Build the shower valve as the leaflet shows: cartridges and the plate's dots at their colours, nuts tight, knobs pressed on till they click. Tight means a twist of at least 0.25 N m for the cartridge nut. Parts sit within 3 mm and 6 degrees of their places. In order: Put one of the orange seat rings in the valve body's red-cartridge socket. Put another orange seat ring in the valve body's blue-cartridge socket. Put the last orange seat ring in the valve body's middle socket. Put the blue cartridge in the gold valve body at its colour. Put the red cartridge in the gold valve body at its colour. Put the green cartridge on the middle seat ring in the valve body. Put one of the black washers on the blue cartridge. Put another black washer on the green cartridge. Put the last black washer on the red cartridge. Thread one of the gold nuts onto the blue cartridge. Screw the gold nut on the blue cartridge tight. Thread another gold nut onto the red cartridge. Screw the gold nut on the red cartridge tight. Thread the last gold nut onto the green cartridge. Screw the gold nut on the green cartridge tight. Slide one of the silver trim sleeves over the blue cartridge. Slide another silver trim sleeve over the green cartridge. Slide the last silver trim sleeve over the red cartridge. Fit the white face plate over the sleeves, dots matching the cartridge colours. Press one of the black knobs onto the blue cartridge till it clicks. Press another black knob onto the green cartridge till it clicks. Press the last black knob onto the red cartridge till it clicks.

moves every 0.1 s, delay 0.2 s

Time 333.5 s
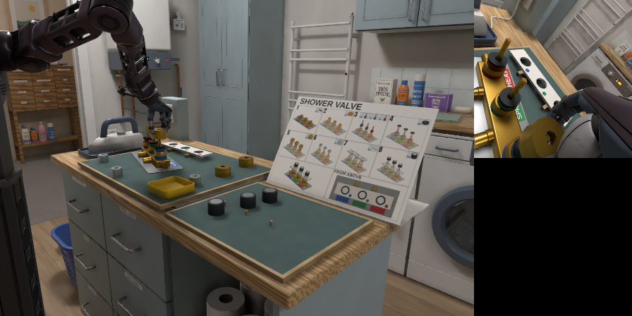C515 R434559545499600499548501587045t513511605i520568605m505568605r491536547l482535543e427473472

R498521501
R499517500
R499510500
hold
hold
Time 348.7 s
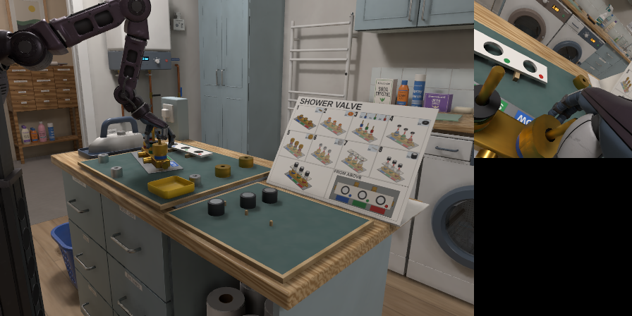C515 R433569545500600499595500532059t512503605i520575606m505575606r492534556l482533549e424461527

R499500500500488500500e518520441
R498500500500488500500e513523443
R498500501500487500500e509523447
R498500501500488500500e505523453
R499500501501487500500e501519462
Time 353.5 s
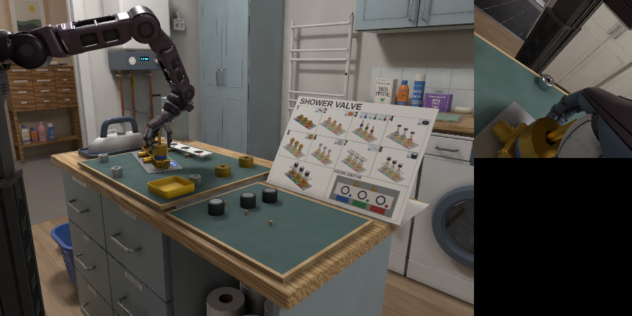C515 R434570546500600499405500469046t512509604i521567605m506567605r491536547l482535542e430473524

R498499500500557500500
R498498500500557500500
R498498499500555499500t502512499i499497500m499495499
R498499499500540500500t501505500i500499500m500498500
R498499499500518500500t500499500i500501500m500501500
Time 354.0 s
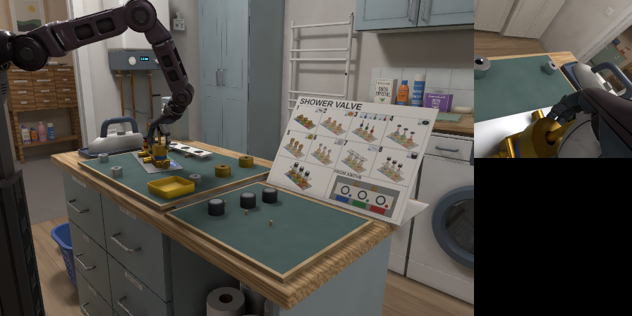C515 R434570546500600499422500562046t512509604i520568605m506568606r491536547l482535542e430466515

Rt500497500i500503500m501502500
Rt500495500i500505500m500504500
Rt500493500i500506500m500507500r500499503l500499503
Rt501496500m500505499
Rr500498506l501498505
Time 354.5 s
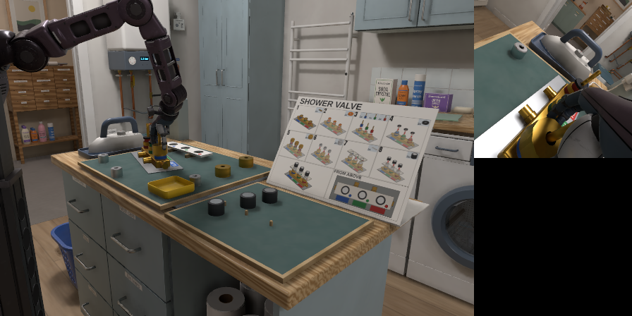C515 R433570545500600499440500580053t512506604i520572605m506572606r491536547l482535543e430465512

Rr500500504l500500503
Ri499500500r500500502l500500503
R498500500500499500500r500500502l500500501
R498500500500483500500l500500501
R499500501500461500500l500500501
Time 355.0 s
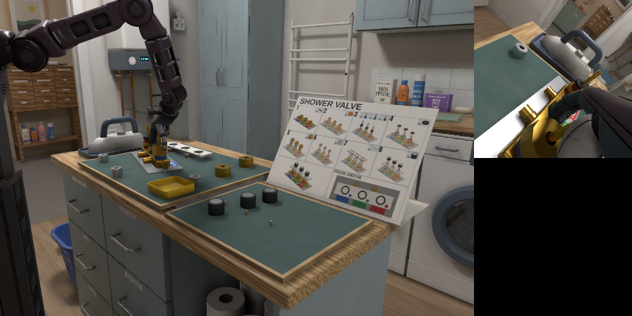C515 R433570545500600499439500580060t513503604i520575605m506576605r491535553l481534548e430465512

R499500501500447500500r500500502
R499501501500443500500t500501500l501500501
R499500500500444500500
R499500499500443500500
R499500499500443500500l500499501
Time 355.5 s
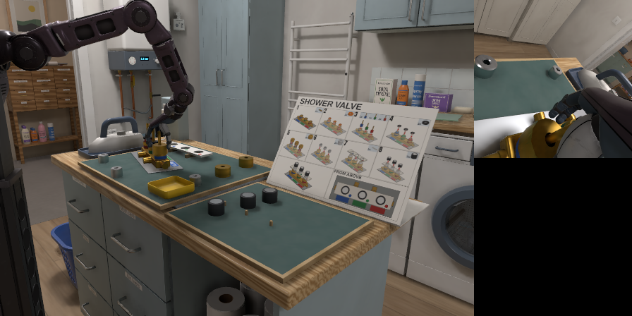C515 R433570546500600500402500519060t513503604i520575605m506576605r491534555l482534549e430471522

R499500500500443500500
R499499500500444499500
R499499500500443499500
R499499500500443499500
R499500500500442500500e493495514
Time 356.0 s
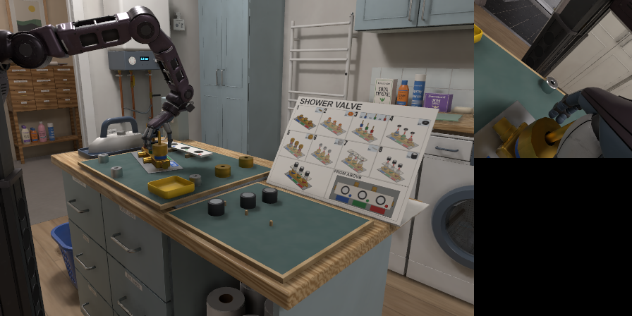C515 R433570545500600500429500429059t513504604i520575605m506576605r491534556l482533550e429475528

R499500500500443500500
R499499500500443500500
R499499500500443499500
R499499499500443499500
R499499500500444500500
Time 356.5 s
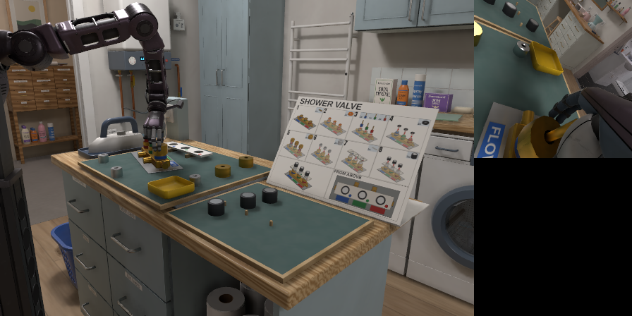C515 R433570545499600500521500402059t513504604i520575605m506576605r491534556l482533550e425470533

R500499500500444500500e493486502
R500500500500443500500
R499499500501443500500
R499499500501444500500
R499499500501444500500
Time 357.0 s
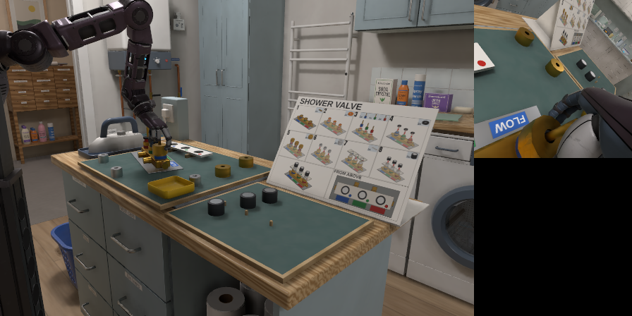C515 R433570545500600499593500464059t513504604i520575605m506576605r491534556l482533550e422463535

R499500500500458500500e508498481
R500499500500473500500e514502469
R500499500501485500500e520508453
R500499500501488500500e522514443
R499500500500488500500e519520440
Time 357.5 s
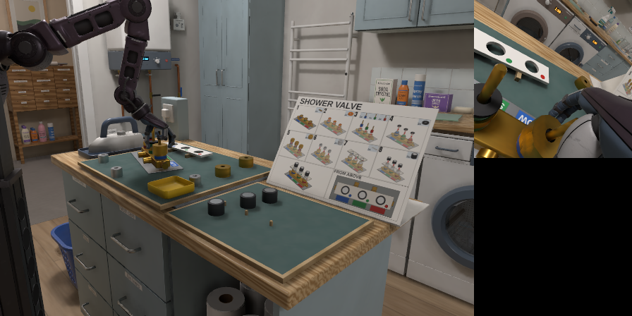C515 R433570545500600499594501534059t513504604i520575605m506576605r491534556l482533550e426462523

R499500501500488499500e515521443
R499500501500488500500e509524447
R498500501500488500500e505524453
R498500501500489500500e502521461
R498500501500483500500e499521456
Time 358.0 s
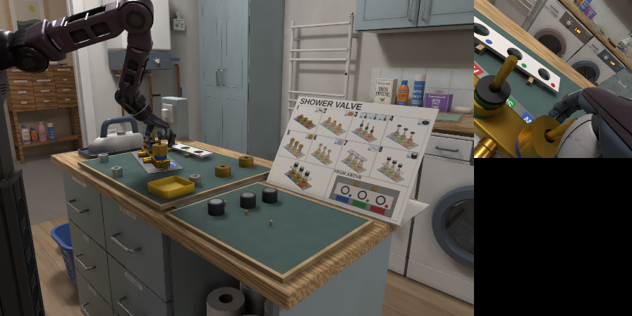C515 R434570545500600499585500553059t513504604i520575605m506576605r491534556l482533550e432473496

R499500501500468501500e493520451
R499500500501459501500e491510459
R499499500501471500500e494503477
hold
R499499502500498500500
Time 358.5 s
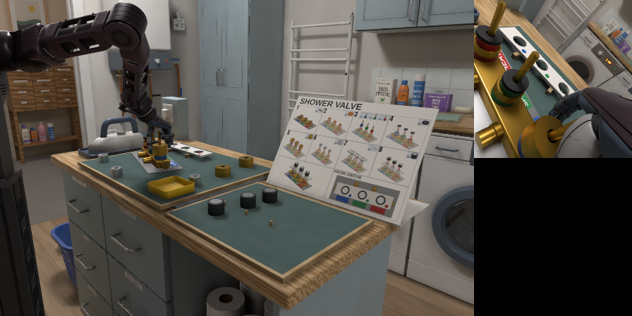C515 R433570545500600500553501585059t513504604i520575605m506576605r491534556l482533550e430480477

hold
hold
hold
Rt500502500i500498500m500499500
Rt500513500i500487500m500488500
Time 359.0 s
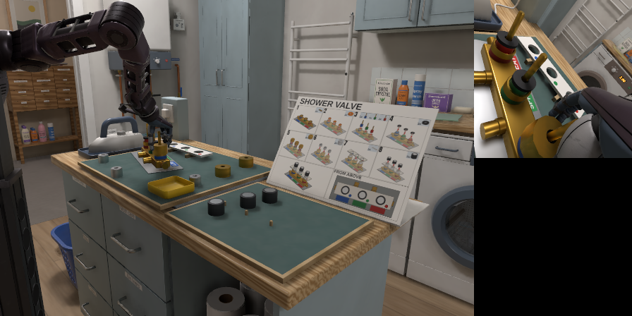C515 R433570545500600500549500587059t513504604i520575605m506576605r491534556l482533550e430480476

hold
Rt500511500i500492500m500488500
Rt500506500i500497500m499498500r500500499l501500499
Rt501520497i499491499m499492498r500500497l501500498
Rt503533491i499484498m499486496
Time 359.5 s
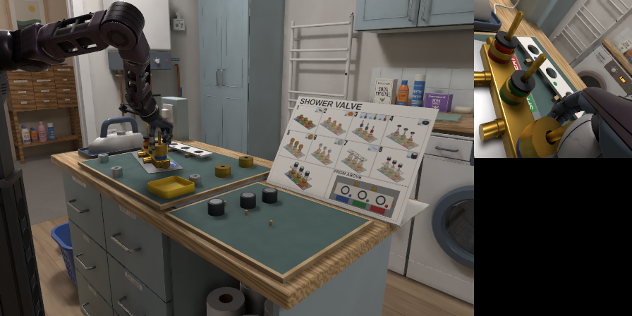C515 R434570546500600500549500587047t513510605i520569606m506569606r491534555l482533550e430480477

Rt503533490i498482497m500484495l501500498
Rt503534489i498479496m500481495r500500498l501500498
Rm500480495r500500498
Rr500500498l500500498
Rr500500498l500500498
R498500500500505500500e500507497
R498500500500524500500m499481495r500500498l500500498e502519496
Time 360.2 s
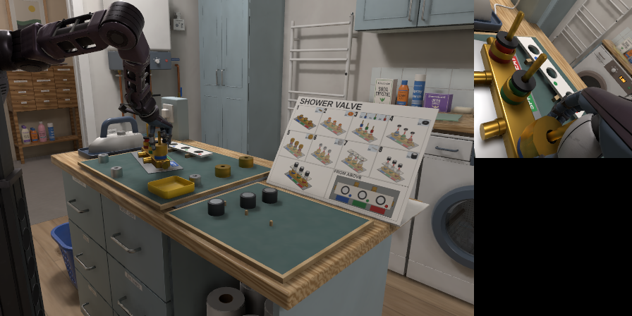C515 R433570545500600500549500587044t512512604i520569605m506570605r492534551l483533546e430480476

R499500500499544500500
R498500500499555500500
R498500500499555499500t504534489r500501498l500501499e513516539
R498500500499548499500e511503550
R499499500499541499500e508487554
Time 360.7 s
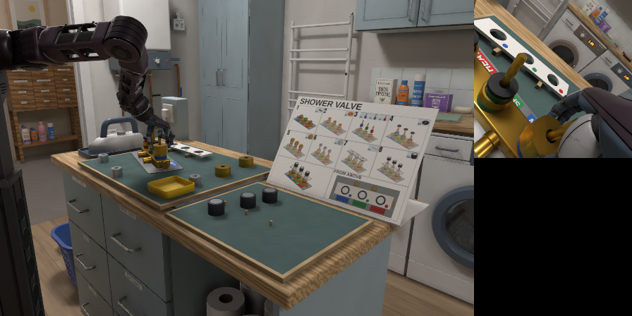C515 R433570546499600500593501538044t512513604i520569605m505569605r492534549l482533544e433490483

R499499500499537500500e503475557
R499499500500537500500t503528492i498483497m500485496r500501499l500501499e498472558
R499500499500540499500t503527494i498484498m500487497e495480551
R499500499500543499500t503530492i498483497m500485496e494487541
R499499499499549500500t503534490i498481497m500483496r500501500l500501500e493493535
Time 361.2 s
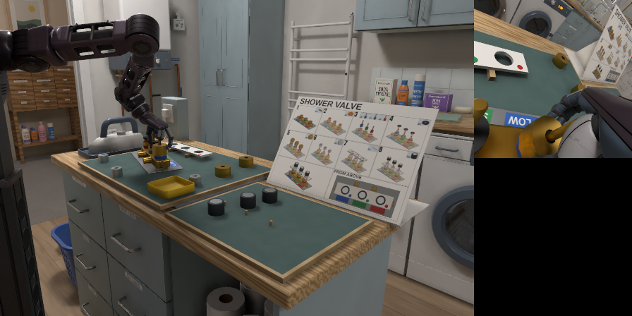C515 R433570546500600500597500477044t513512604i520569605m505569605r492535547l482534543e434481509

R499499499499553500500t503536489i498480496m500483495e493496530
R499499499499556500500e495500522
R498499499500557500500e496500516
R498499498500558500500e495496515
R498499498500557500500e493492517
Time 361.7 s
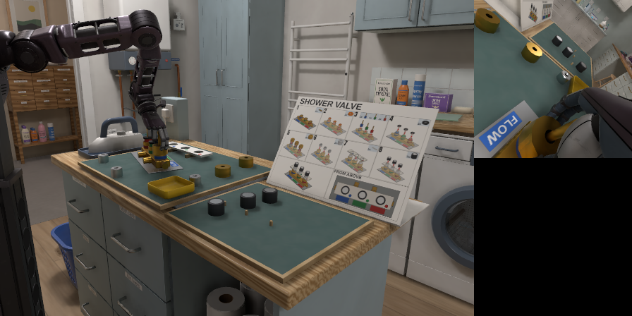C515 R433570546500600499544500410044t513512605i521568605m506568605r492536547l481535543e432479523

R498499498499557500500e492491517
R498499499500557500500
R498499499500557500500
R498499498500558500500
R498499498500557500500
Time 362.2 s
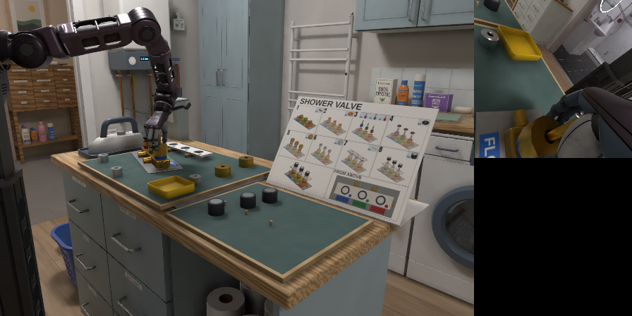C515 R433570546500600500449500414044t513511605i521568605m506568605r492536547l481535543e429476527

R498499498500553500500
R498498498500542500500
R498499498500529500500
R497499499500522500500
R497498499500521500500t506536489i496482497
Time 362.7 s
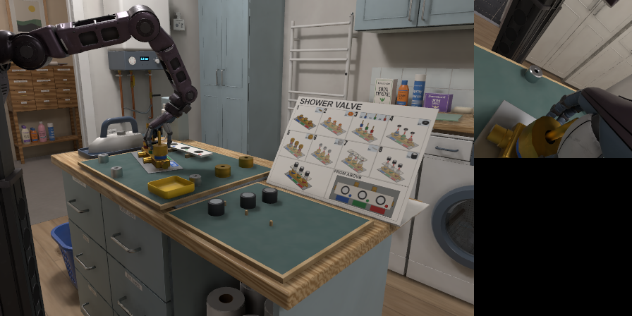C515 R434570546500600500401500483044t511511605i521567605m505568605r492536547l481535543e430473523

R497498499500521501500
R497499499500521501500
R497499499500521500500t508536488i497482496
R497498499500521500500
R498498500501521500500
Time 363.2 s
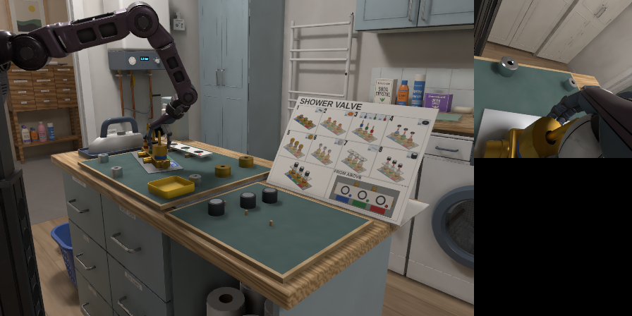C515 R434571546500600499402500519044t509511604i520567605m506568605r492536547l481535543e430471520

R498499499501521500500t511536489
R497499499500522500500
R497498499500522500500t513536489
R498498499500522500500
R497499499500522499500t516537489
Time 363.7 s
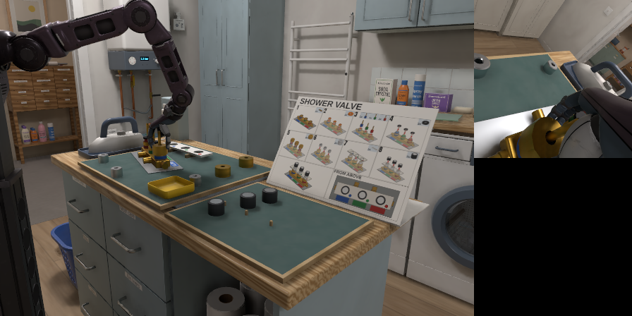C515 R434570546500600500417500556043t506511604i520567605m506567605r492536547l481535543e430468516

R497499499500522499500t518537488
R497498499500520500500
R497498498500514500500t521537488
hold
Rt523537487i496482496
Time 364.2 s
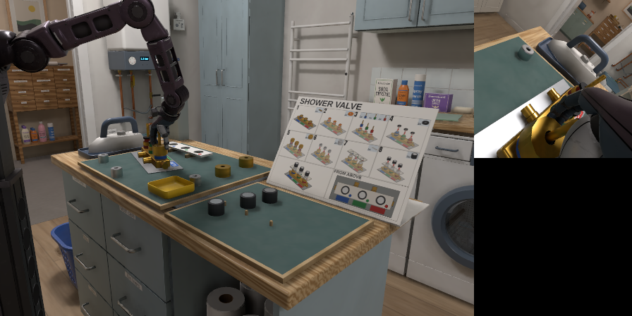C515 R434571546499600500437500578042t503512603i521567605m507567605r492536547l481535543e430466511

hold
Rt521536489
Rt512518498i498491499m499492499
Rt500499500i500501500m500500501
Rt500498500i500503500m500502500
R498499499t501496500i500504500m500504500
Rt505488500i500511500m500511499r500500501l500499502
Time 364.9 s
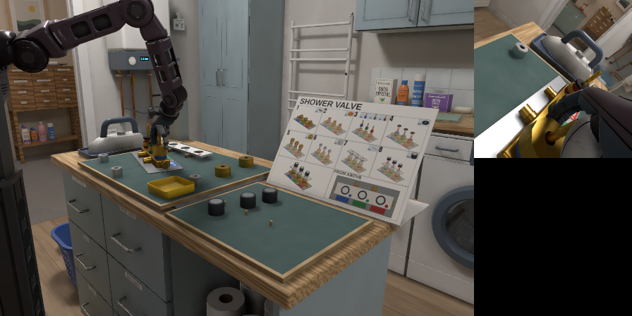C515 R433570546500600500439500579047t502510603i521568605m507569606r492536547l481535543e430466511

Rt509490500i499508500m499511499r500499503l500499503
Rt508495501i499503500m499505500
Rt506501501m499498500r500498505l501499504
R499498500500493500500t503503501r500500503
R499496500500483500500t502503500r500500503
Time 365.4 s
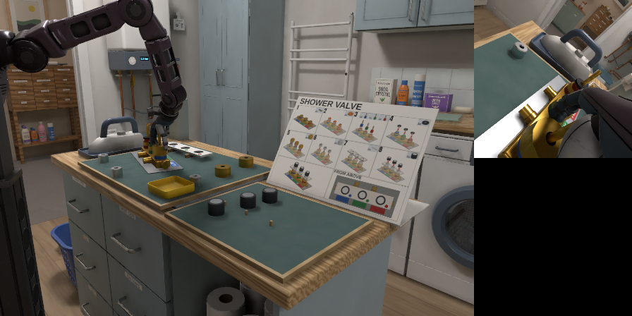C515 R433570545500600500440500580063t511501604i520576605m506577605r492534551l482534547e430466511

R499494501500469500500r500500502l500500501
R498491501500457500500l500500501
R498490500500449500500r500500502l500500501
R499489500499446500500
R499489500499445500500r500500501l500500501
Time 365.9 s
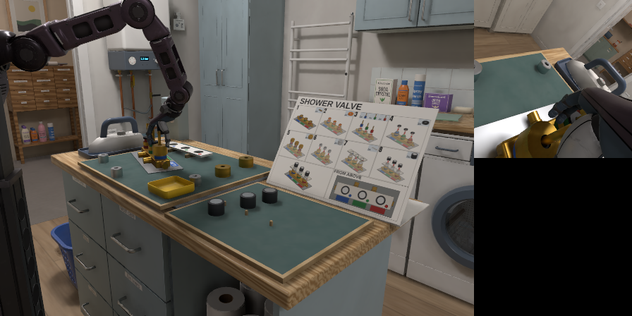C515 R433567546500600500407500536059t512504604i520575605m506576605r492534554l482534549e429467518

R499489500500445500500
R499489500500445500500l500499501
R499489500500445500500
R499489500500445500500
R499489500500445500500e489488517
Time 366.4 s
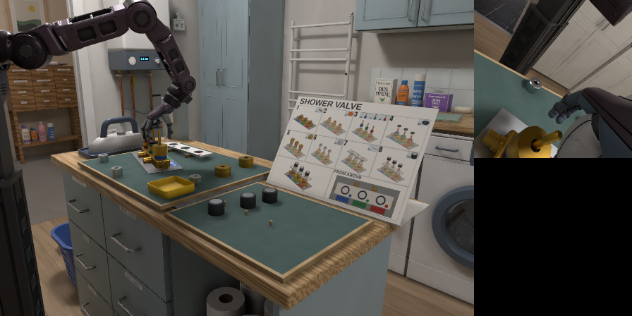C515 R433562545500600500417500445059t513504604i520575605m506576605r492534555l482533550e427468526

R499489500500446499500e484482520
R499489500500446499500e482479517
R498489500500445500500
R499488500500445500500
R499489499500446500500
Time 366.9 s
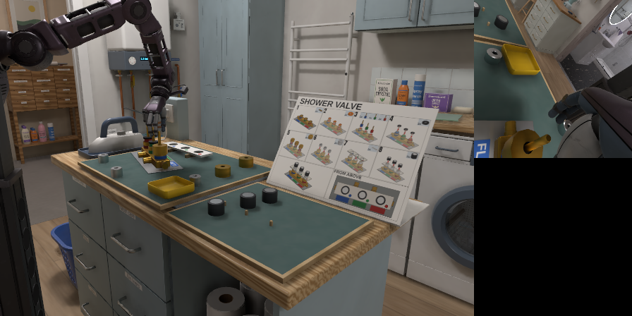C515 R433557546500600500497500400059t513504604i520575605m506576605r492534555l482533550e420459533

R499489499500446500500t500499500i500501500e488478496
R503486498500453500500m500501500
R509480497500466500500
R522487490500479500500t500499500i500501500
R536502484500490500500
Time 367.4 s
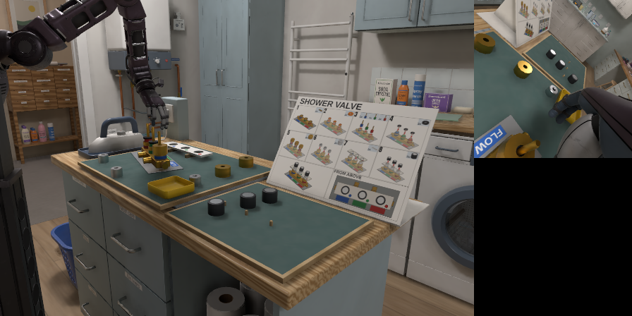C515 R436549545499600500574500433061t512503604i520576605m506577605r492534555l482533550e413447530

R548515479500496499500
R552519478500498499500
R552518477500498499500
R550518477500498499500
R550518477500498499500
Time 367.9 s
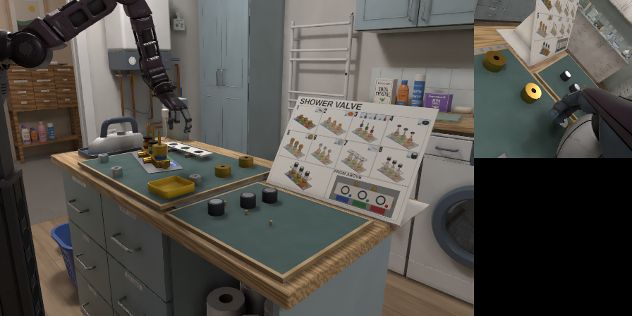C515 R457555535499600499580500439062t512502604i520577605m506577605r492534555l482533550e419451525

R551518478500498499500
R551519478500498499500
R548520480501498499500
R536521484501498499500
R520521491
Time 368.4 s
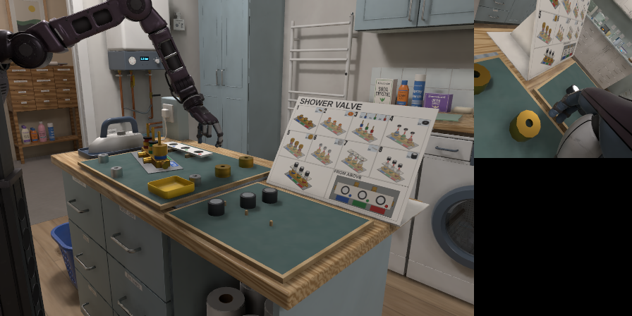C515 R482565524499600499582501443062t512502604i520577605m506577605r492534555l482533550e427465522

R507516497
R501508500
hold
hold
R499501500
